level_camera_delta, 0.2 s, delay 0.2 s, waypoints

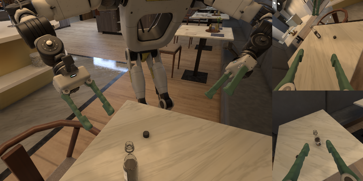R -117 315 351, 58 64 -50, -67 2 -75, 64. L 293 324 484, -69 50 -52, -10 65 75, 104. Camera 538, -1 54 84, 100 2 0

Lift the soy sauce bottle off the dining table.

R540523474493496495500 L490527489554476557500
